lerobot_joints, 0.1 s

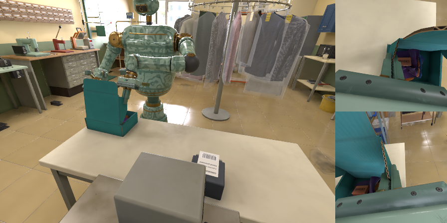R joints 11 32 -27 124 19 -67 52, 508 -191 979, 87 16 -47, 19 -98 2, 3. L joints 80 22 -88 105 78 -100 105, 507 32 1002, 49 -7 -87, -17 -98 -2, 3. Torso joints 382. Base. Camera 1166 432 1328, -86 -22 -45, -26 96 2
{"right_j1.pos": 11.4, "right_j2.pos": 31.9, "right_j3.pos": -27.1, "right_j4.pos": 124.2, "right_j5.pos": 19.3, "right_j6.pos": -67.1, "right_j7.pos": 51.6, "right_grip.pos": 2, "left_j1.pos": 80.2, "left_j2.pos": 21.5, "left_j3.pos": -87.6, "left_j4.pos": 105.1, "left_j5.pos": 77.8, "left_j6.pos": -100.2, "left_j7.pos": 105.4, "left_grip.pos": 2, "t1.pos": 382.4, "forward.pos": 0.0, "left.pos": 0.0, "turn_left.pos": 0.0}

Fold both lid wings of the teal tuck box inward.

{"right_j1.pos": 7.7, "right_j2.pos": 24.3, "right_j3.pos": -26.7, "right_j4.pos": 124.0, "right_j5.pos": 6.6, "right_j6.pos": -68.9, "right_j7.pos": 56.6, "right_grip.pos": 3, "left_j1.pos": 80.0, "left_j2.pos": 19.1, "left_j3.pos": -89.5, "left_j4.pos": 105.9, "left_j5.pos": 75.9, "left_j6.pos": -105.3, "left_j7.pos": 118.5, "left_grip.pos": 4, "t1.pos": 382.3, "forward.pos": 0.0, "left.pos": 0.0, "turn_left.pos": 0.0}
